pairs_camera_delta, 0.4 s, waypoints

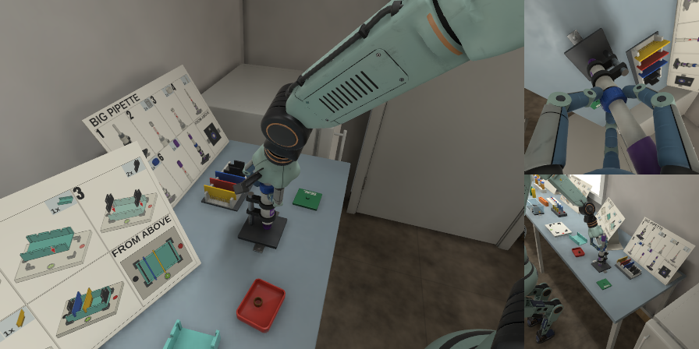R 16 26 666, -11 44 89, -20 -89 41, 33, tips 0 -23 145, 23 14 146, -22 12 145. Camera 574, 1 -80 -61

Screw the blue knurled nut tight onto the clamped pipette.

position x=-5 y=-2 z=+0 rotation rx=+0.1 ry=+34.0 rz=+25.9 grip=-15 thumb thumb_x=+0 thumb_y=+18 thumb_z=-9 index index_x=-27 index_y=-13 index_z=-15 middle middle_x=+24 middle_y=-13 middle_z=-13
